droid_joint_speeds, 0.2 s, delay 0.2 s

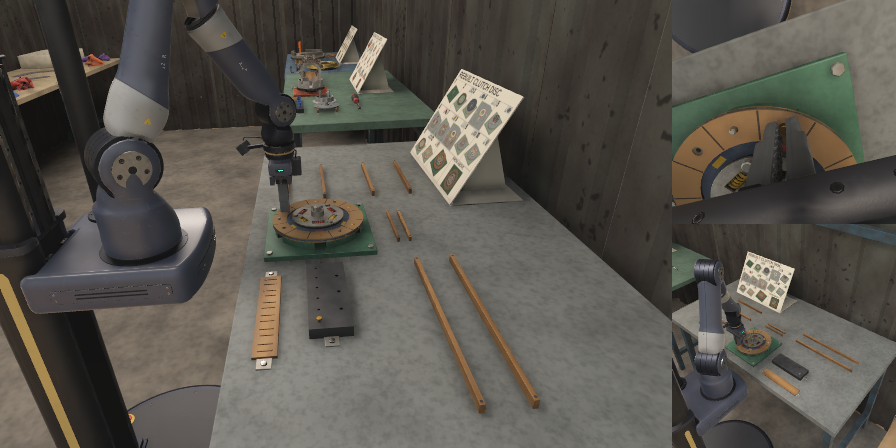R joints -31 28 117 0 35 32, 331 164 53, 0 0 -100, 1 100 0, 7. Torso joints 538. Base. Camera 386 -814 498, 6 89 -46, 100 -8 -3

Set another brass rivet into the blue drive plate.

[0.01, 0.00, -0.02, -0.01, 0.02, 0.00, 0.84, 0.000, 0.000, 0.000, 0.00]
